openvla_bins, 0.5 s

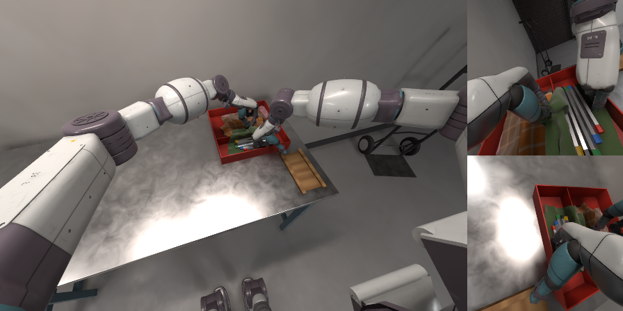R 166 -21 775, 42 69 60, -79 -6 61, 86, tips 21 -14 151, 21 131 152, 9 54 93. L 85 -163 843, 20 67 71, -91 39 -11, 0, tips 20 -48 151, 25 -66 153, 8 -56 79. Base. Head -14 54. Camera 673, 0 -58 -81

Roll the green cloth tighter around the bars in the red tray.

129 132 125 128 128 128 182 128 128 128 128 128 128 128 128 128 128 128 128 128 128 128 0 128 128 128 128 128 128 128 128 128 128 128 128 128 128
